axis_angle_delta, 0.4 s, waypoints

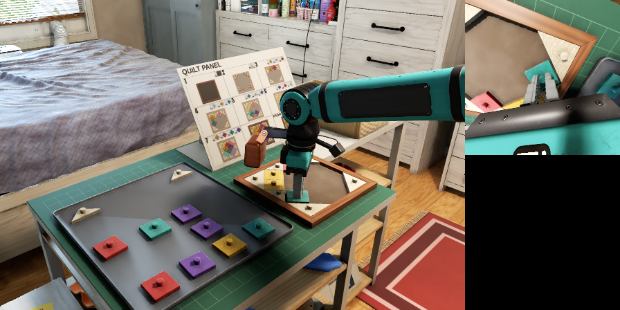R 658 69 889, 0 0 -100, -57 82 0, 13. Camera 92 699 1411, 71 -54 -45, -61 -79 -1

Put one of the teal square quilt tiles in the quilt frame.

position: -0.1 0.4 -0.1; gripper: 1.0
